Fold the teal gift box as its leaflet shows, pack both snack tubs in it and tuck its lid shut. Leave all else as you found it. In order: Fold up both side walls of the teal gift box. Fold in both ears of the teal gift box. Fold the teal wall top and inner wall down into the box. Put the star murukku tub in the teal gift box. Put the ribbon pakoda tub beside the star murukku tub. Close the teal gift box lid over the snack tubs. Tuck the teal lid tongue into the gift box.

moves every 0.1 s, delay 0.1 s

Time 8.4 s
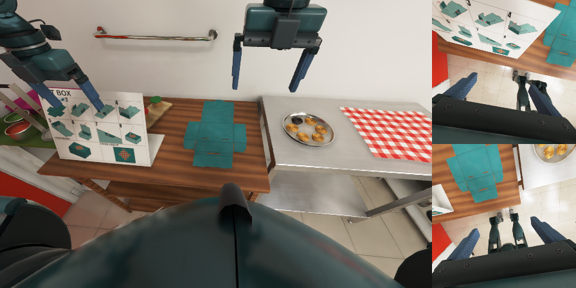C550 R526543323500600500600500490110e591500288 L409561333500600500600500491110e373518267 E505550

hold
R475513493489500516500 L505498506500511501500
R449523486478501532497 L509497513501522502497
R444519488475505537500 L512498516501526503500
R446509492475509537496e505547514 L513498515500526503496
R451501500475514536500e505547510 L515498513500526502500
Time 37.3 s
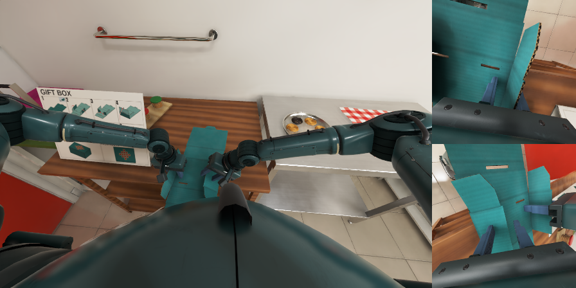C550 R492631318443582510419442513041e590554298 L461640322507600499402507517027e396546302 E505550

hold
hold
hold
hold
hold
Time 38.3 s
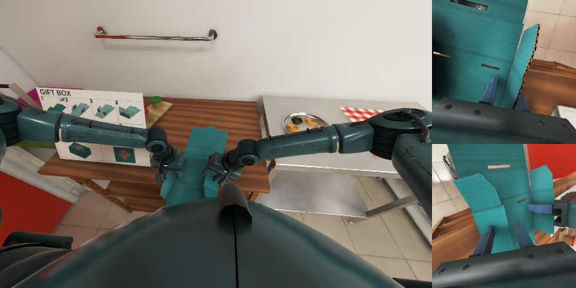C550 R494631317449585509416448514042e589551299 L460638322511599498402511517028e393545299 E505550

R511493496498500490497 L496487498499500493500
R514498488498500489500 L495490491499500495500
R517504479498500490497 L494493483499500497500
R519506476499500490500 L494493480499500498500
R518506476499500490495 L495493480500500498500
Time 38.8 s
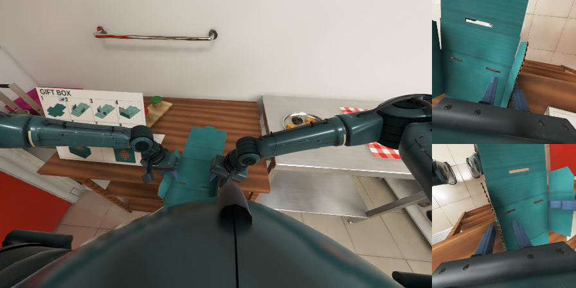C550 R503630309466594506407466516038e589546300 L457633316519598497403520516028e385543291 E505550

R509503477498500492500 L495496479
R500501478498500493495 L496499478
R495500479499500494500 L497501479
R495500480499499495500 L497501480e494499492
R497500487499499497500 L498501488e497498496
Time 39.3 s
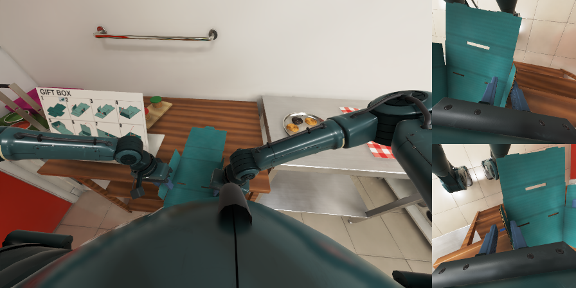C550 R504631297478598503404478516028e584546302 L455632304520598497404521516028e380543285 E505550

hold
L500500500
hold
R500500500500500500486 L499500500500500500486
R498500500 L497500500
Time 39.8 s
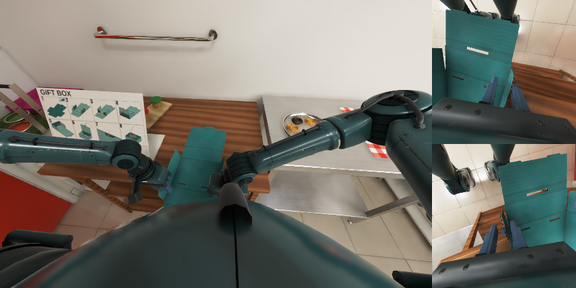C550 R503631296479598503404479516024e583546302 L454632303520598497404521516024e380543284 E505550

R496501500500501500476 L495500500500500500476
R495502500 L494500500
R495501500500501500500 L495500500499499500500
R497501502499507502500 L500500501498492498500
R500500506497515504500 L506500503496484497500
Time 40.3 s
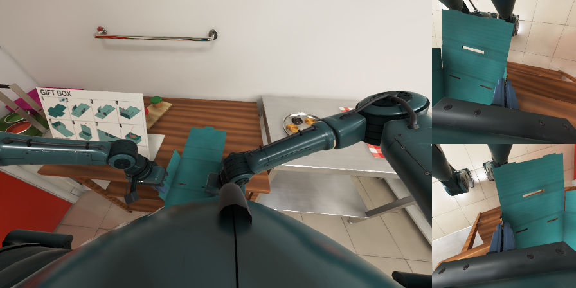C550 R501632297478598504405478521002e581547302 L453632303522598497403522511002e378543282 E505550

R502500509495522507500 L511499505493477495500
R502499512493527508500e520510491 L514498507491471494500
R503498514491531508500e518508491 L516497509489466494500
R503498517489534507500e517511490 L518496512488463495500
R503498519488536505500e512511492 L519496514487462498500
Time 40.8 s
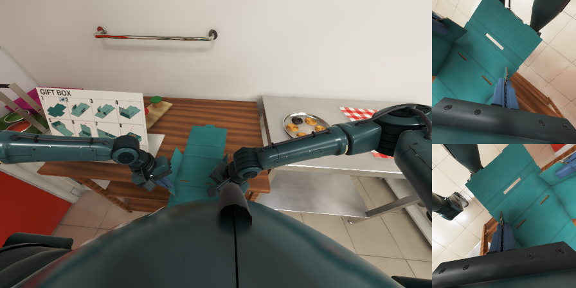C550 R502630303467594504433473569002e591552298 L460630308533594496416527452002e380545284 E505550

R504498520487536503500 L519497516487462500500e513500518
R505499521487534502500 L517498516487463501500
R505499522487535502500 L515498518487462501500
R507500522487535502500 L514499518487462500500
R509500522487535502500 L513499519487462500500
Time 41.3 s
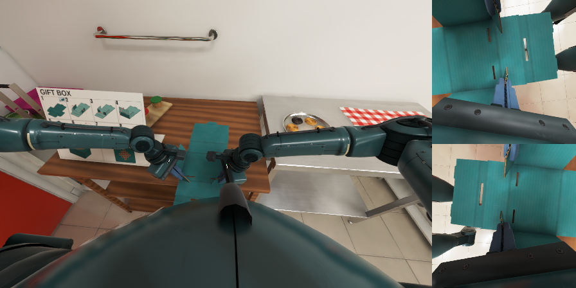C550 R506629314466594504493494600002e594556295 L469629317534594496471506405002e387546293 E505550

R510501522487534502500 L511500519487463501500
R511501522487535501500e503502498 L509500519487462501500e512501511
R512502520487535501500e503501498 L506501518487462501500
R512502519487535502500e505503496 L504501518487463501500
R510503514487534501500e503504497 L499502513488464501500
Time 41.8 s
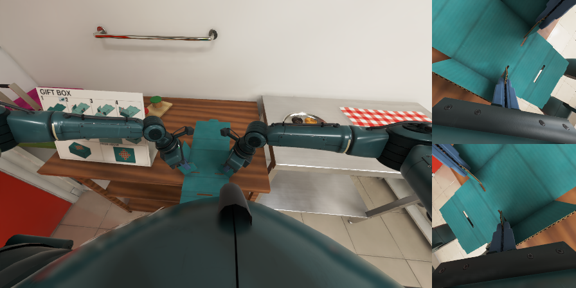C550 R512629326466594503556518581002e597558293 L474630328534594497541482410002e393547298 E505550

R508503509487533501500e501504498 L495502509488466501500
R507503506489530501500 L494502507489470500500
R506503504491525501500 L494502505491475501500
R504503503494515500500 L497502502494485501500
R501502501497506500500
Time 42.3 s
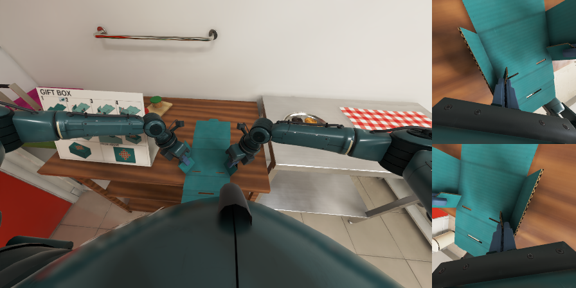C550 R515630329465594503586530542002e598560292 L471631331534594497577470444002e392548298 E505550

L499501501499496500500
R499502499501499499500 L500500500500500500500
R495501496506483497500 L504499497505516502500
R489499493511465495500 L508498493511533504500
R486499489513455492500e482490513 L510498490512542506500e513493513
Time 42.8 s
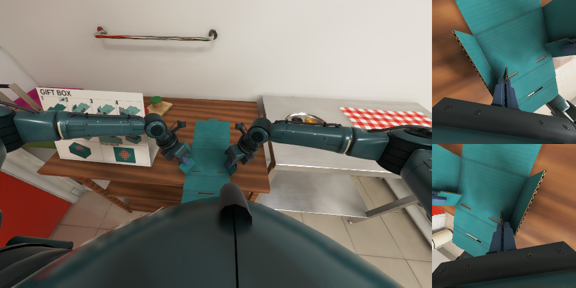C550 R513630328469595503575523562003e595559293 L473630329530595498562479424002e394548299 E505550

R487501487512454489500e477487516 L510499489511543508500
R489503487510456488500 L509501487510543510500
R492504488507460490518 L507502488508540509518
R496503490505468494500 L504501491506531505500
R498500492504478498518 L501498494503521501518
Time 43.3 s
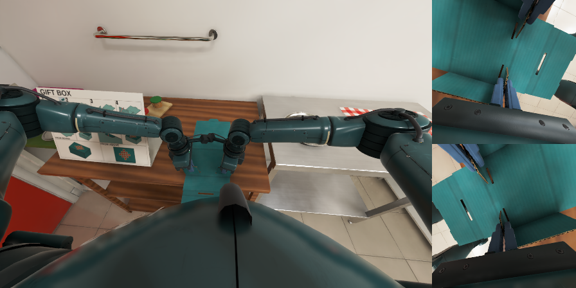C550 R509630322486599501512501599015e585554300 L477631323514599499493500400014e403545306 E505550

R501489496502488501500 L497490496501511498500
R504481498501494503505 L495481498500504497505
R505479497501497504500 L495479501500502497500
R506482496501498504500e515489495 L495482503499500497500e490489494
R505488492501499506500 L495487508496490500500
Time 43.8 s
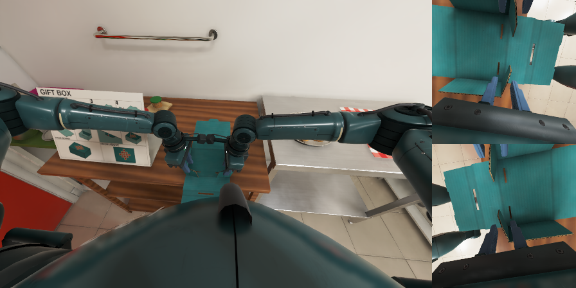C550 R511622320481598502499498600028e591549298 L475622323518598498482501402028e397540303 E505550

R503496488501501509500 L495494512493480503500
R503501486500501511500 L496498515491475505500
R503503484500501512500 L495500517490475505503
R503504484501501511500 L495501517490475505500
R504504484501501511500 L495501517491474505500
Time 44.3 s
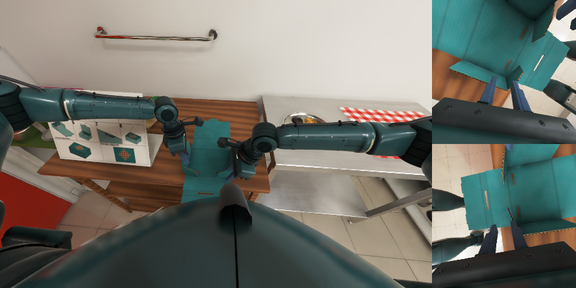C550 R512622312462592504501496600028e603553290 L472620332513599488527485405031e401540306 E505550

R504504484501501511500 L496501517491475505500e513500508
R503503484501501511500 L496501517491475505500e512499507
R503503484501501511500 L497500517491475505500e514501508
R504504484501501511500 L497500517491476505500
R504504483501501511500 L496500518491475505500
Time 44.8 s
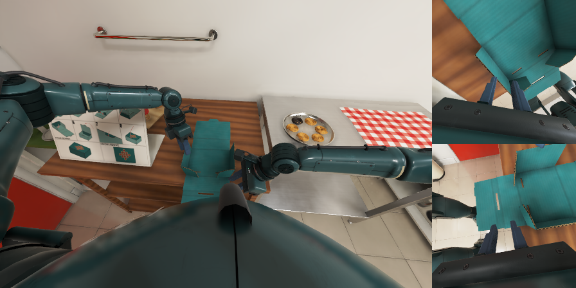C550 R514624303443582507504494600028e614558277 L470621341511597476570475433031e408541310 E505550

R503503484501502511500 L497500517491475505503
R504503484501501511500 L497501517491475505500
R504503484501501511500 L497501517491475505500
R504503484501501511500 L497500518491475505500
R504503485501501510500 L498500517492478505500
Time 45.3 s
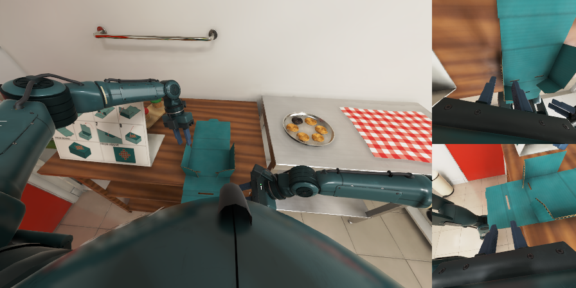C550 R516626294428568510508493599028e622561265 L468621351516593466595475479034e416545313 E505550

R503502491501501506500 L498501510495486503500
R500501497500500502500 Le502499501
R499500500e499498503
Re499497503
L501500500
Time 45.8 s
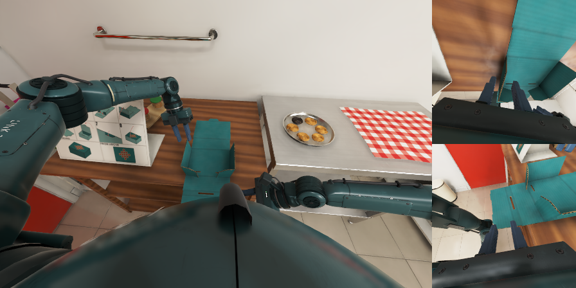C550 R517626291424564511509493599028e623560262 L468621354518591464597477492034e419545313 E505550

hold
hold
R499512500 L501508498500499500497
R498524500500499500500 L502516495
R498529501 L503520493500499500500
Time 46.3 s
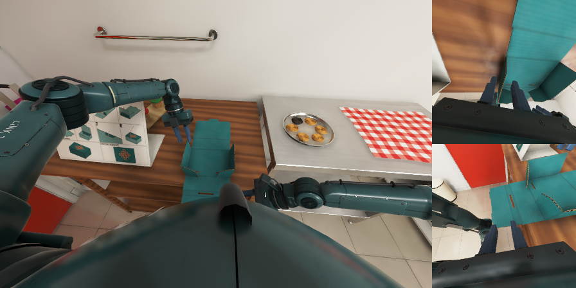C550 R516631291424564510508493599028e622563264 L468624353518591464597477492031e419547313 E505550

R498529501500499500500 L503519494500499500497
R498527500 L502517494500499500500
R496525501500499500500 L502515495500499500490
R493521501 L501511497
R490517502 L501507498500499500490
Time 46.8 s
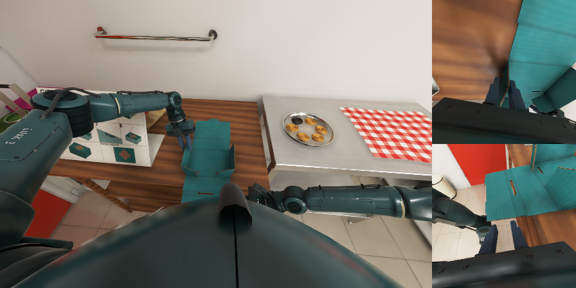C550 R514646292424564509506493600028e616569269 L469633350519591464597478494018e420552313 E505550

R488514501 L501504499
R486512502 L500502499500500500491
R486512502
R488511502 L500501500
R493507501 L500502500
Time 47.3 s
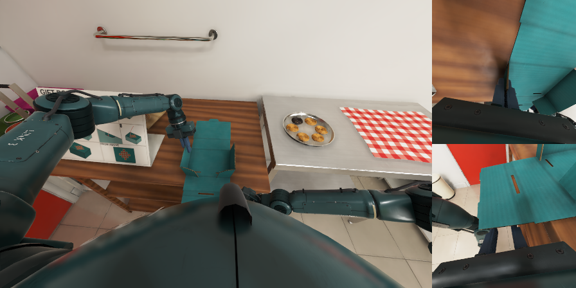C550 R507653292424564509506493600028e610577270 L470634349519591464597477494002e420552313 E505550

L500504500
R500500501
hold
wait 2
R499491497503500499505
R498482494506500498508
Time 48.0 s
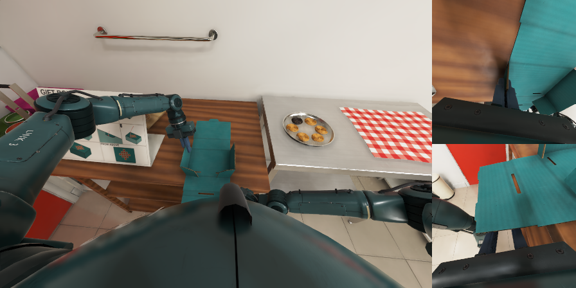C550 R506653293424564509506492600028e610579268 L470634349519591464597477494002e420553313 E505550

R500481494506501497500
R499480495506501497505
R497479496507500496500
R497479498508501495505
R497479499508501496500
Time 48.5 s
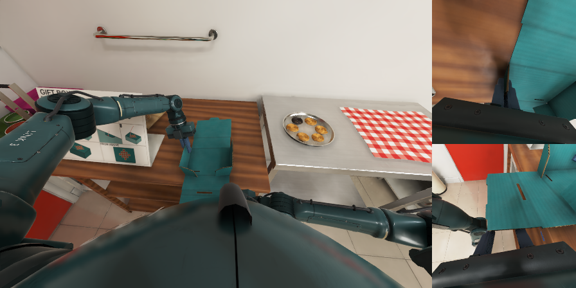C550 R505641289428567518506479598045e613584257 L469635349519591464597477494004e420553312 E505550

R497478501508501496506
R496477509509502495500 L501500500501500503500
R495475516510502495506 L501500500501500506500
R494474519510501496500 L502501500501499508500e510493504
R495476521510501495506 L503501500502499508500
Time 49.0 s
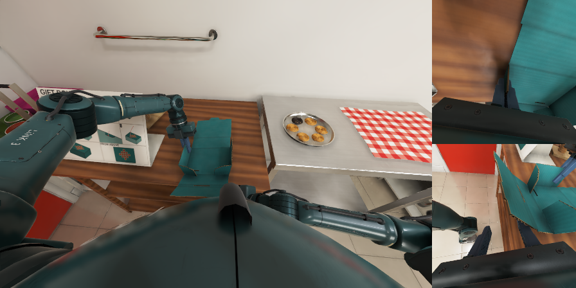C550 R503629294435569532506463593058e611586258 L470635349515592464598482494002e423552314 E505550

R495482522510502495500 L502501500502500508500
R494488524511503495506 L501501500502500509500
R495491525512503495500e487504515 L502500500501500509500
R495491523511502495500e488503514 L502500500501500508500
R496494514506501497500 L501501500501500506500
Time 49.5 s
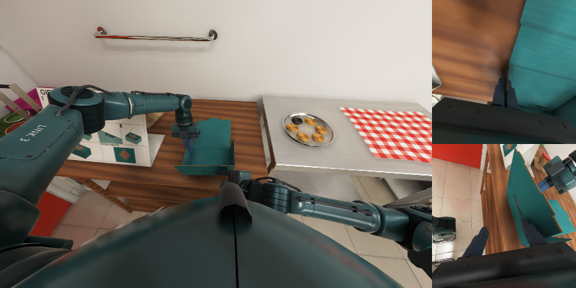C550 R501621307444567549506444583069e604588265 L471635349501594465600496494002e428550315 E505550

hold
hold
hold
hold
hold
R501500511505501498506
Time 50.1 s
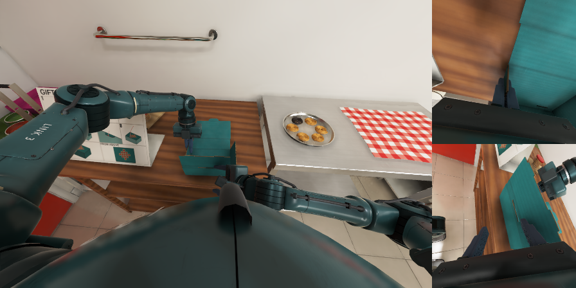C550 R500620309445566551505442581070e603588266 L471635349498594466600500494002e429550315 E505550

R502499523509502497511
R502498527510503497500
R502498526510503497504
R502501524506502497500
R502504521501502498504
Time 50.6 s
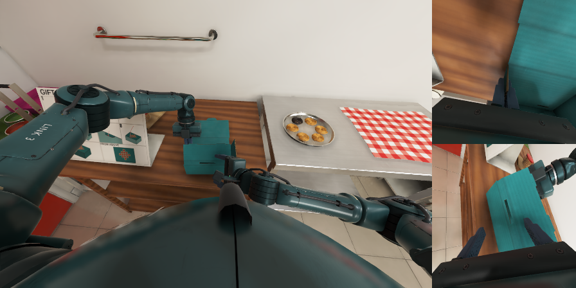C550 R501620321451561563504430571083e600589268 L471635349499594465600500497002e429550315 E505550

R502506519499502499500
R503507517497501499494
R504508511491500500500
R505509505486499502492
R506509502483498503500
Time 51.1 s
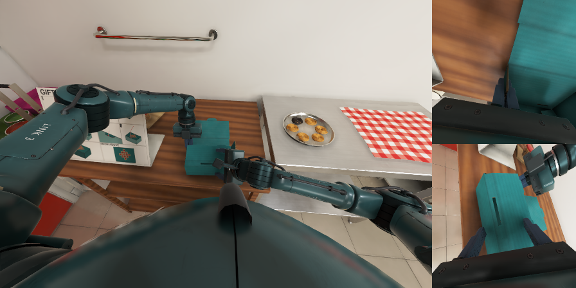C550 R502623328451567556505439579076e600585273 L471635349498594466600500496002e429550315 E505550

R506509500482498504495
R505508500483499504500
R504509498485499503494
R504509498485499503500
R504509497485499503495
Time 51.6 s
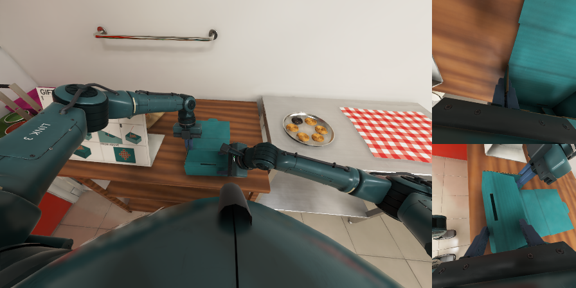C550 R504626328444576533506464593065e602579277 L471635349498594467600500495002e428549315 E505550

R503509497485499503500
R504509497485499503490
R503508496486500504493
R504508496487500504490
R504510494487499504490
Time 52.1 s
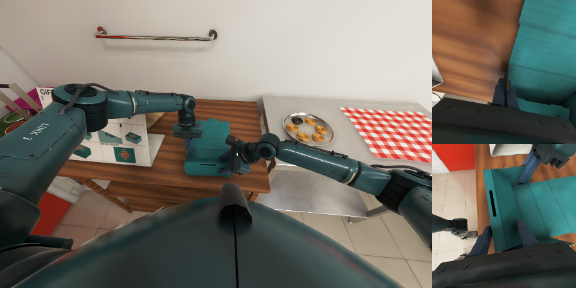C550 R505629327438577514507488599053e602577279 L471635349498594467600500495002e428549315 E505550

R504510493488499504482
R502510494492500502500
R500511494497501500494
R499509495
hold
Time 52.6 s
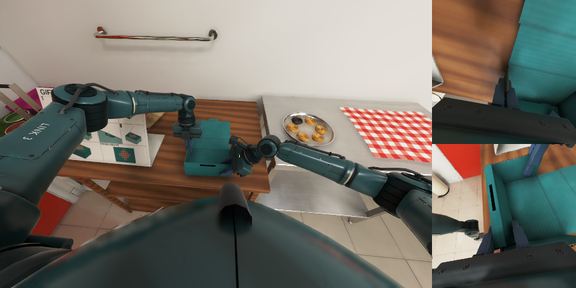C550 R506633324434575505507499600033e601579277 L471635349498594467600500494002e428549315 E505550

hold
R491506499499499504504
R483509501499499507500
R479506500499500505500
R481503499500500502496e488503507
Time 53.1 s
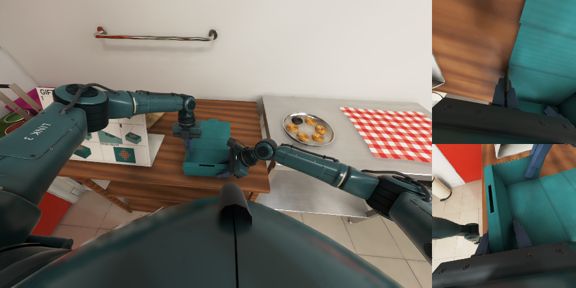C550 R500635325430571505506500600038e598582278 L470635349497594467600501493002e429549315 E505550

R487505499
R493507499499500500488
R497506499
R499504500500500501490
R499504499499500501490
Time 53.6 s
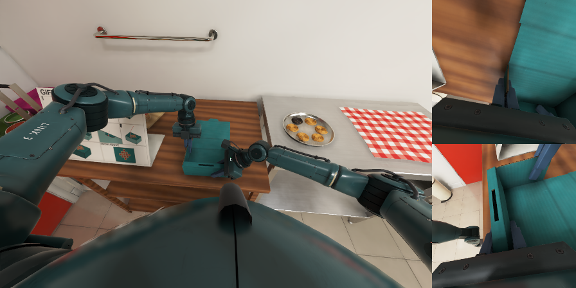C550 R497636324430571504506500600021e596583279 L470635350496595469600502494002e428549316 E505550

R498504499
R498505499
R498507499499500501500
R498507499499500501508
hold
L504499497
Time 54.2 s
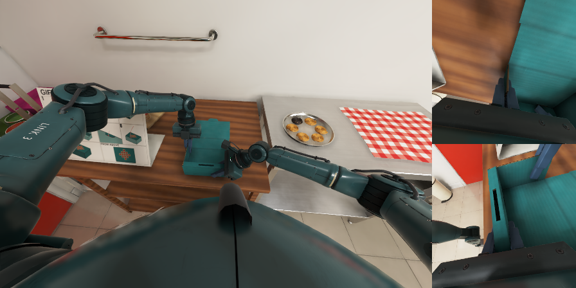C550 R497637324430571504506500600020e596583279 L470636350497595469600502494002e428549316 E505550

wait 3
L504497497496500499512
L504494496496500499516
L503484491
L500474487
L499470479e479475497
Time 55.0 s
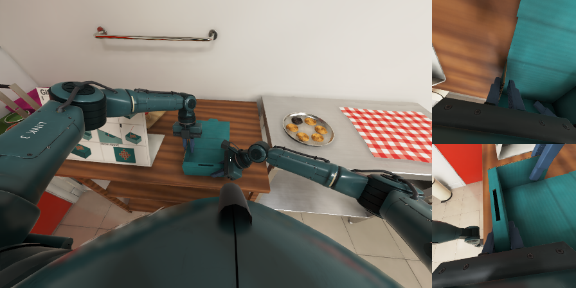C550 R497637324430571504506500600020e595583279 L471631347497594467600501493018e425545315 E505550

L501471472499500500494
L507481466
L513492463
L513502468
R499506498498500500510 L511508476
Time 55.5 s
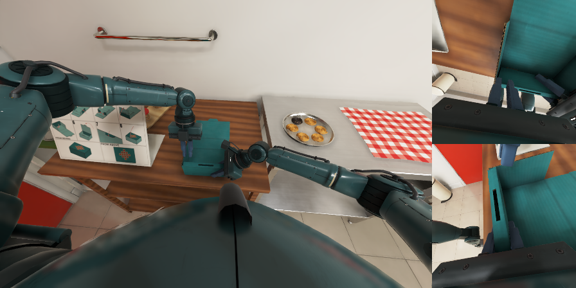C550 R497637324430571504506500600020e595583279 L475620330497594466600501493012e416538313 E505550

R499506498498500500503 L506512488
R499505498 L502513497
L500511500
R499505497498499501511 L500513499
R499502497
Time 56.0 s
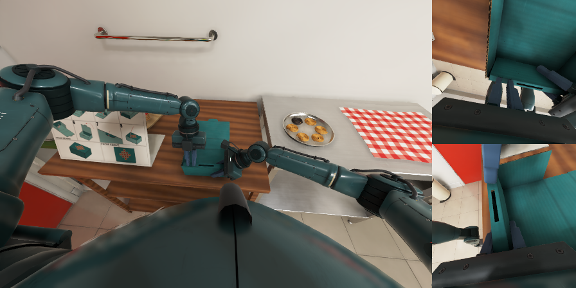C550 R497637325430572505507500600025e595583280 L477623326497594466600501493012e417539314 E505550

R501499497498499501517 L500512499
R503495497 L500504500e500498500
R505492497499500501504 L498494500500500500508e497493500
R506492497 L491484504e490490496
R505494497 L484479508e486487494
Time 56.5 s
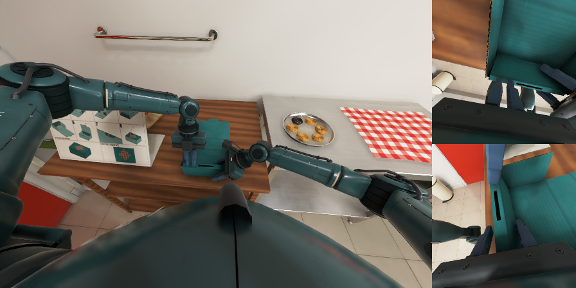C550 R498634323430571503506501600049e598581278 L476621325497594465600501493020e415536312 E505550

R502497498 L488487506
L496496502
L499499500500500500500
hold
R499501500500500500497 L500501500501500498509
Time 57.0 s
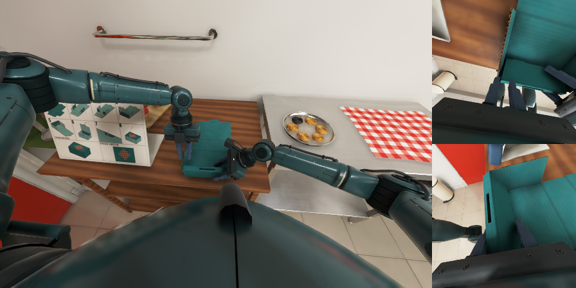C550 R499633322430571503506501600049e599581278 L472615327498594466600500494020e413534311 E505550

R501502500500500500496 L500504500503498492500
R502502500 L498506499506496485516
R503503501 L497506498508496481500
R503503501501500500500 L498506498508496481509
R503503501501501500500 L499505498508496481500
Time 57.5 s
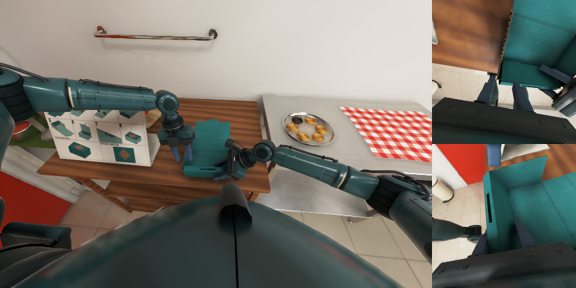C550 R500634322429571504506501600046e600581277 L471618327521595475597478498042e397538303 E505550

R503503500500501500496 L499505498507496482500
R502503501 L500510498504497489500
R499502502500500500496 L503514500
R496502502 L506510501e507502506
R492502502500500500497 L507504500
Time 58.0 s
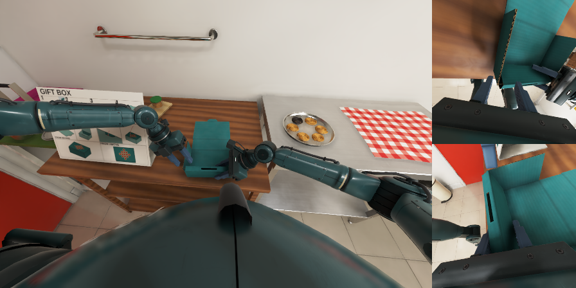C550 R500634323429571505507500600038e599582277 L472623326541590485591458500046e391543298 E505550

R490502501 L507501500
R491502500499500500497 L507502499
R493504500 L505502500
R494505500 L504503500
R496506500 L504503499
